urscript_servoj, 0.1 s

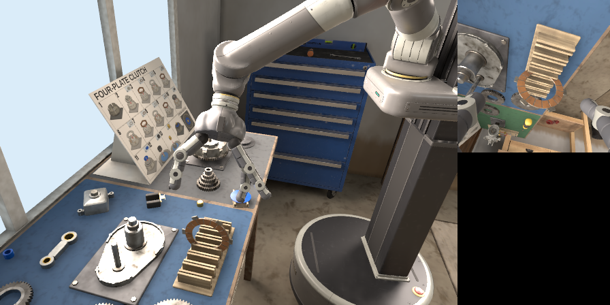R joints -60 59 -42 79 -82 -62 0, 631 512 144, 11 52 -85, -99 -2 -14, 125, tips 0 -76 176, 30 124 157, 0 73 178, -30 123 159. Torso joints 820. Camera 548 1079 570, 6 -86 -51, -99 -10 4
servoj([-1.0387, 1.0337, -0.7365, 1.3729, -1.4286, -1.0819, -0.0046])
rq_move(45)
set_thumb([0.000, -0.076, 0.176])
set_index([0.030, 0.124, 0.157])
set_middle([0.000, 0.073, 0.178])
set_ring([-0.030, 0.123, 0.159])
set_torso([0.820])

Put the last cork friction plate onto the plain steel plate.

servoj([-1.0060, 1.0402, -0.6720, 1.3523, -1.3452, -1.0753, 0.0438])
rq_move(44)
set_index([0.030, 0.125, 0.157])
set_ring([-0.030, 0.126, 0.156])
